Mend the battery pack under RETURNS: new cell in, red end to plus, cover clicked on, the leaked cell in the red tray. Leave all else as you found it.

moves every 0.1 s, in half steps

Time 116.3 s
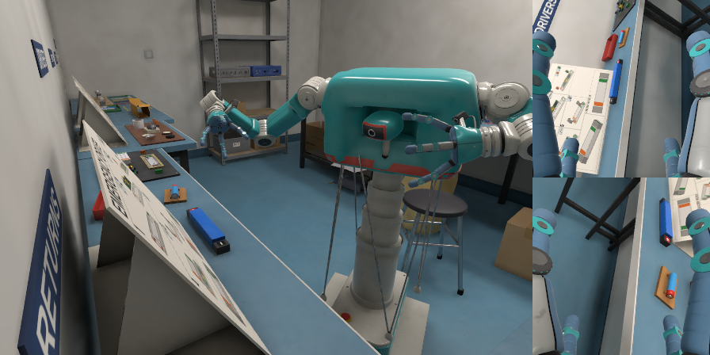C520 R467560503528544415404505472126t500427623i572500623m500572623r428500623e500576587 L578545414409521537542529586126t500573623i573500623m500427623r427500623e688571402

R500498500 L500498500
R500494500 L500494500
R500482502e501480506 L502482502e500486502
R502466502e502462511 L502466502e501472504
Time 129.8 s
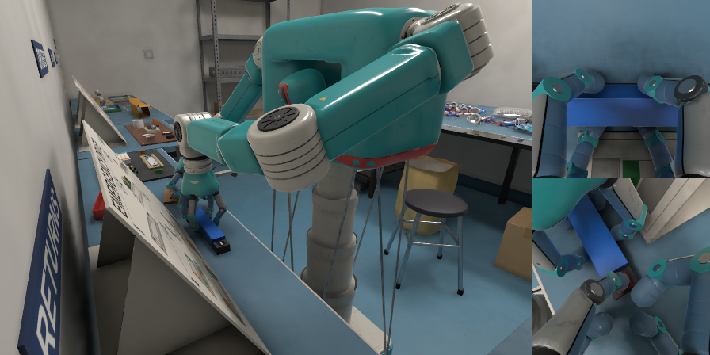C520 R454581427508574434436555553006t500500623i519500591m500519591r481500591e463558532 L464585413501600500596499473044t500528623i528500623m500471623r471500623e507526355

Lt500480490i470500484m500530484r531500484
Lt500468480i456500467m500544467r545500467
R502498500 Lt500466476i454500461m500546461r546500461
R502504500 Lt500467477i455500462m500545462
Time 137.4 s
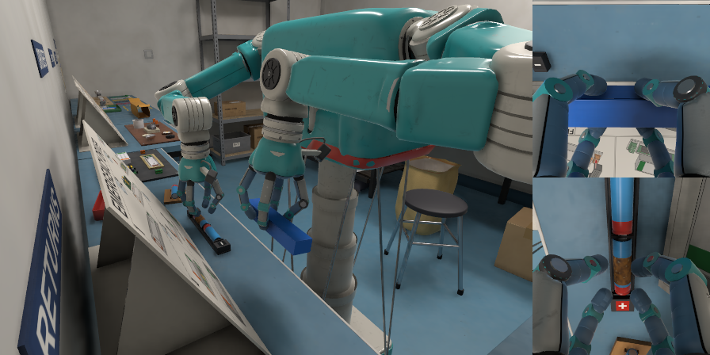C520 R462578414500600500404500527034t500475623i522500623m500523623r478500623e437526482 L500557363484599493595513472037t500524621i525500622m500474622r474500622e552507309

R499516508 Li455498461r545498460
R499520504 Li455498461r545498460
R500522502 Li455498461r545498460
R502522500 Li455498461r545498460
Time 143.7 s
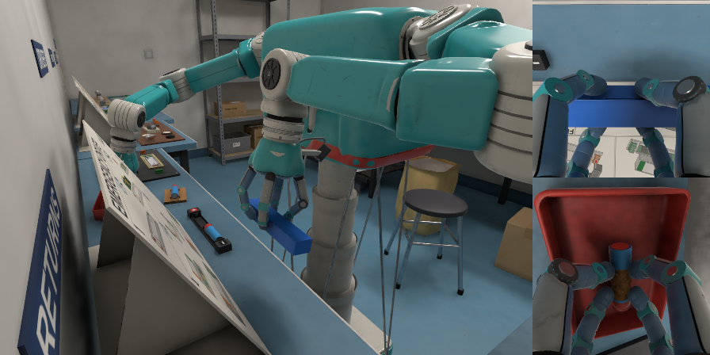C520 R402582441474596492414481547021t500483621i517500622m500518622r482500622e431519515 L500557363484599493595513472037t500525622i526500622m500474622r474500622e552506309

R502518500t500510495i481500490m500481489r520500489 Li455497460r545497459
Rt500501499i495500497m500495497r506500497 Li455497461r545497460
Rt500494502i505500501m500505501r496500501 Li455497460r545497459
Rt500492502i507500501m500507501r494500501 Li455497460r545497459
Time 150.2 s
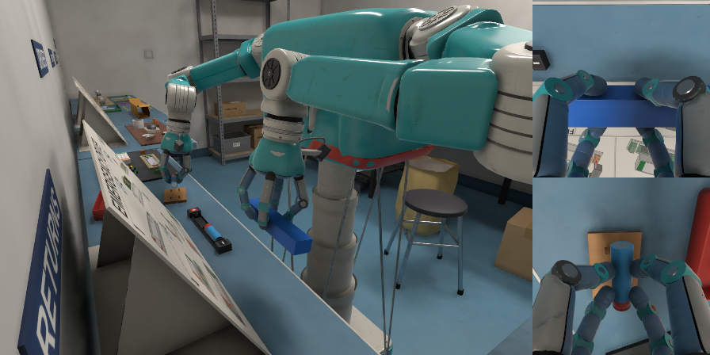C520 R438573450479597484413489548020t500484622i518500623m500518623r483500622e434518530 L500557363484599493595513472037t500525622i526500622m500474622r474500622e552507309

R553472426460486530500 Li455496461r545496460
R559480415469484517500 Li455496461r545496460
R561490407483484503500e496538414 Li455496461r545496460
R559498405499486492500e494524391 Li455496461r545496460
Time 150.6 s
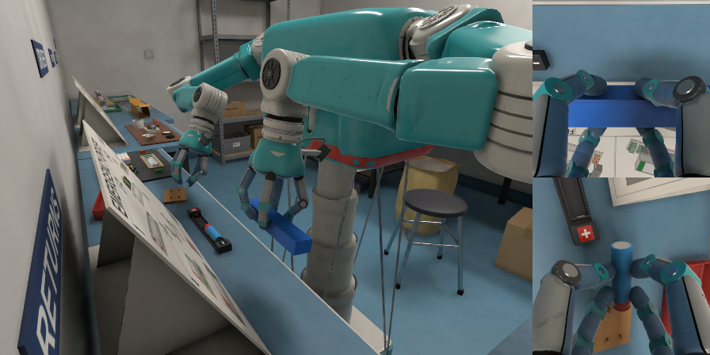C520 R450569432470586460410488541020t500484622i518500623m500518623r483500622e434527518 L500557363484599493595513472037t500525622i526500622m500474622r474500622e552507309

R554506410521488483500e498508372 Li455496461r545496460
R548512421538488480500 Li455496461r545496460
R539514436552490481500 Li455496461r545496460
R529516452558494482500 Li455496461r545496460
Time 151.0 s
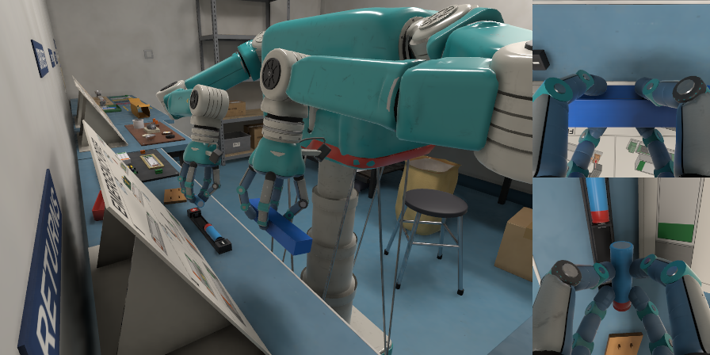C520 R461572415485597482405491531020t500484622i518500623m500518623r483500622e435527488 L500557363484599493595513472037t500525622i526500622m500474622r474500622e552506309

R520512469549496484500 Li455496461r545496460
R511508484536496490500 Li455496461r545496460
R505504495521498495500 Li455496461r545496460
Li455496461r545496460
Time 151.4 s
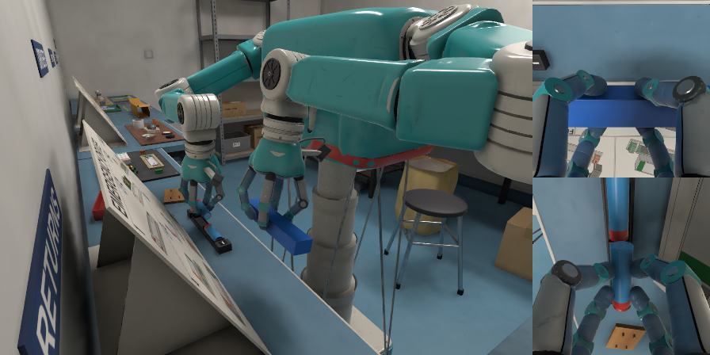C520 R463574411493599510404491526020t500484622i518500623m500518623r483500622e441524472 L500557363484599493595513472037t500525622i526500622m500474622r474500622e552506309

Li455496461r545496460
R500496500 Li455496461r545496460
R500498502 Li455496461r545496460
R493500517t500517491i472501482m501472482r526501483e485486516 Li455496461r545496460
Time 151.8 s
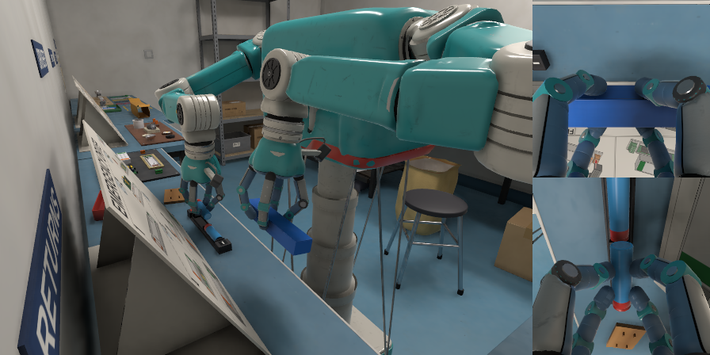C520 R463575411493599511404491526020t500484622i518500623m500518623r483500622e441524472 L500557363484599493595513472037t500525622i526500622m500474622r474500622e552506309

R484506532500498500500e475476528 Li455496461m501545459r545496460
R488512524e484488522 Li455496461m501545459r545496460
R496518510e499504508 Li455496461m501545459r545496460
R502518502 Li455496461m501545459r545496460
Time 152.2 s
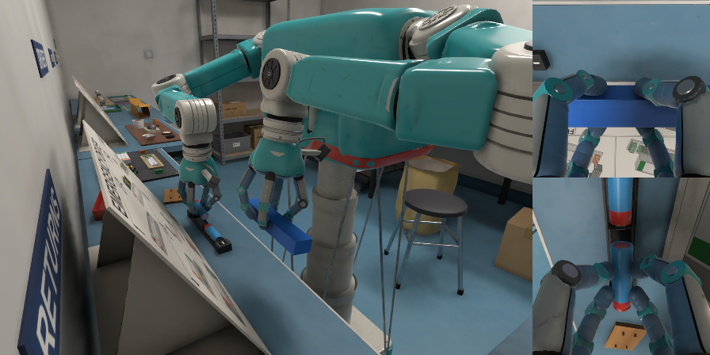C520 R461578415493599511404491525020t500484622i518500623m500518623r483500622e437522476 L500557363484599493595513472037t500525622i526500622m500474622r474500622e552506309

R502514500 Li455496461m501545459r545496460
R502508500 Li455496461m501545459r545496460
R502504500 Li455496461m501545459r545496460
R503500496i472501482m501472482r526501483 Li455496461m501545459r545496460
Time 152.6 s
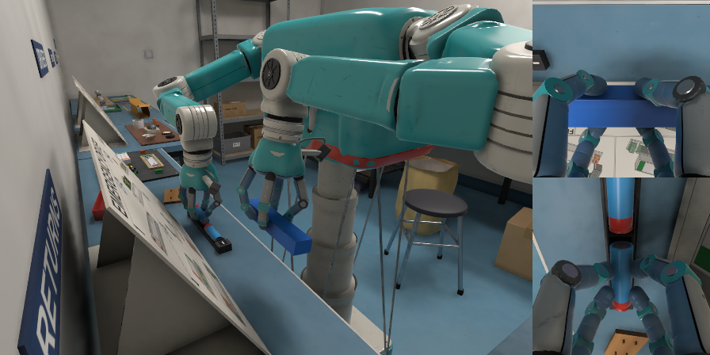C520 R461580415493599511404491525020t500484622i518500623m500518623r483500622e438523476 L500557363484599493595513472037t500525622i526500622m500474622r474500622e552506309

R505500495i472501482m501472482r526501483 Li455495461m501545459r545496460
R505502497494500497500i472501482m501472482r526501483 Li455495461m501545459r545496460
R502506500491500494500i472501482m501472482r526501483 Li455495461m501545459r545496460
R499508504487500494500i472501482m501472482r526501483 Lt500473485i455495461m501545459r545496460
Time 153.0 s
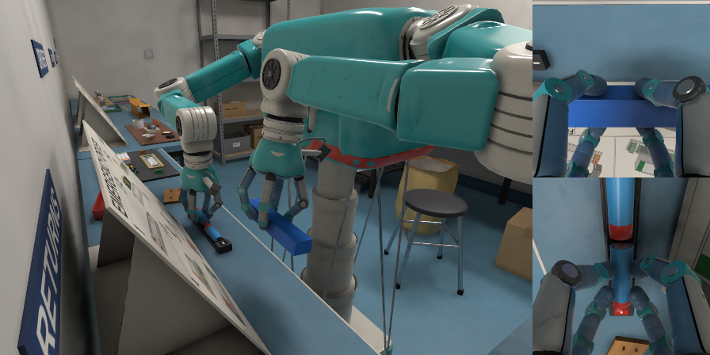C520 R462582414495600508403494525020t500484622i518500623m500518623r483500622e438525478 L500557363484599493595513472037t500525622i526500622m500474622r474500622e552506309

R499508504487500494500i472501482m501472482r526501483 Li455495461m501545459r545496460
R500508502491500494500i472502482m501472482r526502483 Li455495461m501545459r545496460
R500510502i472502482m501472482r526502483 Li455495461m501545459r545495460
R500512502i472502482m501472482r526502483 Li455495461m501545459r545495460
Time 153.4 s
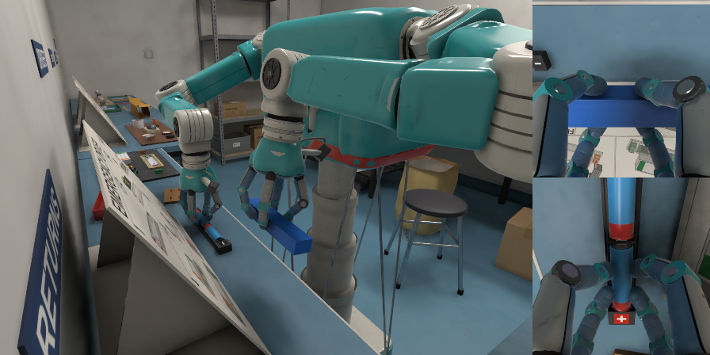C520 R462583414499600501403499525020t500484622i518500623m500518623r483500622e437527482 L500557363484599493595513472037t500525622i526500622m500474622r474500622e552506309

R500512502i472502482m501472482r526502483 Li455495461m501545459r545495460
Ri472502482m501472481r526502483 Li455495461m501545459r545495460
R502508502i472502482m501472481r526502483 Li455495461m501545459r545495460
Ri472502482m501472481r526502483 Li455495461m501545459r545495460
Ri472502482m501472482r526502483 Li455495461m501545459r545495460
